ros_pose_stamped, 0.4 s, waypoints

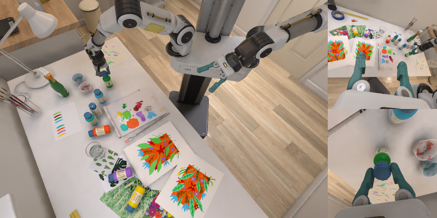R 164 -593 124, -1 0 -100, 54 -84 0, 34. L 359 -59 440, 40 -72 -57, -81 -57 14, 72. Camera 748 -167 909, -46 -4 -89, -16 99 4
right_pose: {position: {x: 0.1644, y: -0.5928, z: 0.1242}, orientation: {x: -0.960, y: -0.281, z: 0.002, w: 0.001}}
right_gripper: {position: 0.0344}
left_pose: {position: {x: 0.3586, y: -0.0588, z: 0.4404}, orientation: {x: 0.799, y: -0.381, z: 0.380, w: 0.268}}
left_gripper: {position: 0.0720}

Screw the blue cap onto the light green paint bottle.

right_pose: {position: {x: 0.1647, y: -0.5927, z: 0.1145}, orientation: {x: -0.960, y: -0.281, z: 0.002, w: 0.001}}
right_gripper: {position: 0.0000}
left_pose: {position: {x: 0.3586, y: -0.0591, z: 0.4403}, orientation: {x: 0.799, y: -0.381, z: 0.380, w: 0.268}}
